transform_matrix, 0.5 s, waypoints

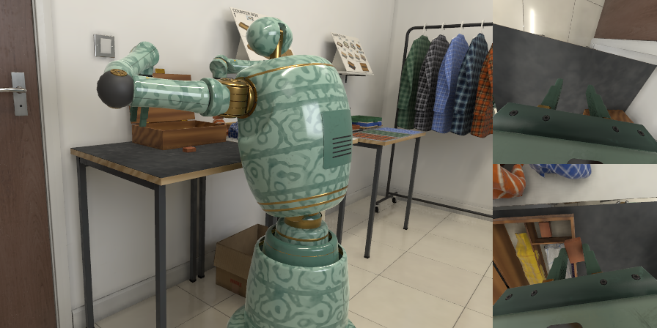R 572 -158 932, 1 0 -100, -99 -17 -1, 29. L 452 333 941, 20 -1 -98, 98 0 20, 45. Base. Camera -647 1052 1094, 64 -74 -22, -75 -66 4
right matrix: 0.171 -0.985 0.007 0.572 -0.985 -0.171 -0.002 -0.158 0.003 -0.006 -1.000 0.932; gripper: 0.029
left matrix: 0.002 0.979 0.203 0.452 1.000 -0.001 -0.006 0.333 -0.006 0.203 -0.979 0.941; gripper: 0.045
base: 0.000 0.000 0.000

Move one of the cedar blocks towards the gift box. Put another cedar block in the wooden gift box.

right matrix: 0.008 -1.000 0.011 0.620 -1.000 -0.008 -0.008 -0.176 0.008 -0.011 -1.000 0.910; gripper: 0.026
left matrix: 0.002 0.979 0.202 0.452 1.000 -0.001 -0.006 0.333 -0.006 0.202 -0.979 0.941
